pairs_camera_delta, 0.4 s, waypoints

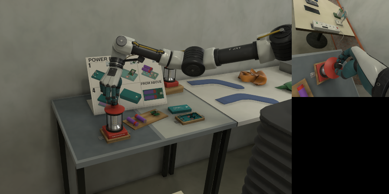R -134 14 1122, -4 91 41, -31 38 -87, 21, tips 15 25 124, 24 61 126, 6 62 125, -10 40 64, -21 39 58. Base. Camera 658, 4 -91 -41

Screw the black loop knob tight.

position x=+0 y=+0 z=+1 rotation rx=-0.4 ry=+10.4 rz=+4.9 grip=-15 thumb thumb_x=+0 thumb_y=+7 thumb_z=-1 index index_x=-1 index_y=-6 index_z=-1 middle middle_x=+0 middle_y=-4 middle_z=-1 ring ring_x=+0 ring_y=+0 ring_z=-4 little little_x=+1 little_y=+1 little_z=-4 | base forward=+0 left=+0 turn_left=+0.0
